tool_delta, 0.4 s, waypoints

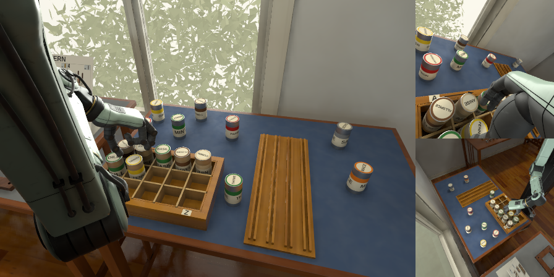R -231 487 594, 1 100 -1, 89 -1 47, 57, tips 20 18 148, 30 94 150, 8 95 150, -14 48 77. Base. Camera 622, -2 61 79, 100 3 0

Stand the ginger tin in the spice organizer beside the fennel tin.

R634576478500502451501t500500500i500500500m500500500r500500503 B500500500
